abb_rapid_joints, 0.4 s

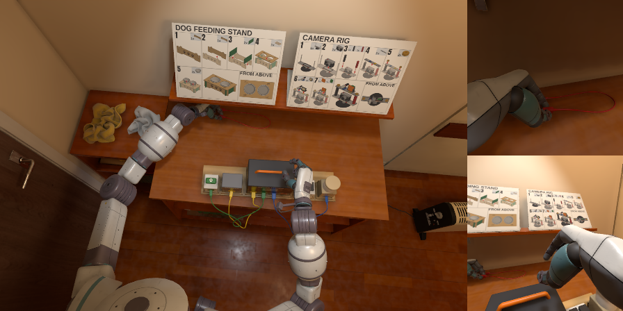R joints 63 41 1 123 39 -69 51, 784 -311 1029, 56 46 -69, 83 -32 45, 17, tips 21 32 153, 23 85 155, 8 54 93. L joints 101 22 -54 55 64 -47 41, 1070 79 795, 8 -58 -81, -99 -13 0, 0, tips 22 -44 153, 25 -71 155, 9 -55 86. Torso joints 291. Base. Camera 321 -196 2181, 37 9 -93, 27 -96 1
T_ROB_R: MoveAbsJ [63.0,41.1,1.1,123.3,39.4,-68.8,51.0], vmax, fine, tool0;
T_ROB_R: g_MoveTo 17.1;
T_ROB_R: Set_thumb [21.0,31.9,153.0];
T_ROB_R: Set_index [22.5,84.6,155.0];
T_ROB_R: Set_middle [8.3,54.1,92.8];
T_ROB_L: MoveAbsJ [101.4,21.8,-54.3,54.8,63.8,-47.1,41.0], vmax, fine, tool0;
T_ROB_L: g_MoveTo 0.0;
T_ROB_L: Set_thumb [22.2,-44.3,153.1];
T_ROB_L: Set_index [24.5,-70.6,155.0];
T_ROB_L: Set_middle [8.7,-54.6,86.1];
Set_torso [291.5];
Set_base [0.0,0.0,0.0];

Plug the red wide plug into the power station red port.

T_ROB_R: MoveAbsJ [59.1,38.5,0.6,122.3,44.1,-55.0,42.4], vmax, fine, tool0;
T_ROB_R: Set_thumb [21.1,31.8,153.0];
T_ROB_R: Set_index [22.5,84.2,155.0];
T_ROB_R: Set_middle [8.1,54.1,92.1];
T_ROB_L: MoveAbsJ [97.6,28.3,-55.5,76.1,54.7,-52.4,58.2], vmax, fine, tool0;
T_ROB_L: g_MoveTo 0.2;
T_ROB_L: Set_thumb [23.0,-54.9,150.1];
T_ROB_L: Set_index [26.4,-58.7,150.6];
T_ROB_L: Set_middle [8.7,-54.7,79.7];
Set_base [-0.2,-0.2,0.0];
